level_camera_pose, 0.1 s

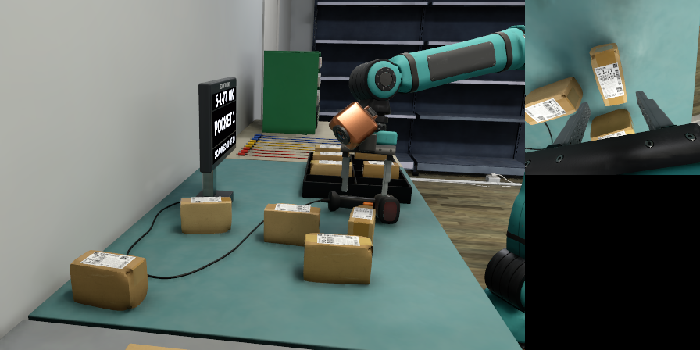R 221 269 924, -6 98 -19, 96 0 -27, 71. Camera 1219, 0 26 97, 100 -2 0
R555567481494598481596500473071

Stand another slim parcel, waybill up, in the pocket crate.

R555567480495598480597500474071
